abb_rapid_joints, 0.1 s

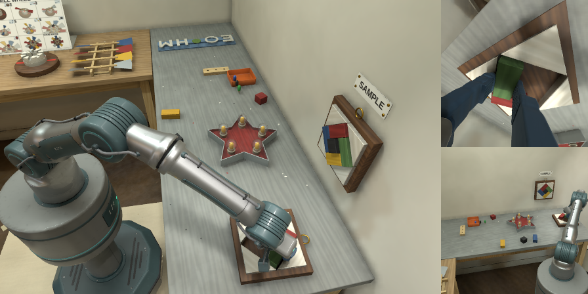R joints 28 53 64 22 60 -87, 704 -271 54, 23 25 -94, -75 66 0, 36. Torso joints 82. Base. Camera 526 -620 822, 6 70 -72, 100 -8 0
MoveAbsJ [28.4,52.9,63.9,22.2,60.1,-87.4], vmax, fine, tool0;
g_MoveTo 35.9;
Set_torso [81.7];
Set_base [0.0,0.0,0.0];

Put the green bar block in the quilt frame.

MoveAbsJ [28.4,53.7,63.1,22.2,60.2,-87.4], vmax, fine, tool0;
g_MoveTo 28.9;
